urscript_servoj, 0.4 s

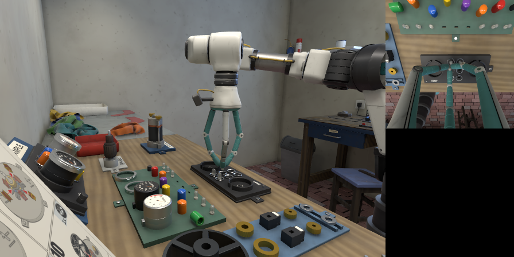R joints 108 48 -101 106 -83 86 -12, 492 -151 913, 1 0 -100, -34 -94 0, 5, tips 0 -9 199, 8 5 199, -8 5 199. Torso joints 279. Camera 746 386 1126, -30 -93 -20, -95 30 1
servoj([1.8902, 0.8345, -1.7547, 1.8586, -1.4441, 1.5084, -0.2156])
rq_move(247)
set_thumb([0.000, -0.009, 0.199])
set_index([0.008, 0.005, 0.199])
set_middle([-0.008, 0.005, 0.199])
set_torso([0.279])

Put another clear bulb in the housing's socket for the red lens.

servoj([1.8705, 0.8818, -1.7619, 1.9400, -1.4664, 1.4962, -0.1807])
rq_move(255)
set_thumb([0.000, 0.000, 0.196])
set_index([-0.003, -0.003, 0.194])
set_middle([0.003, -0.001, 0.194])
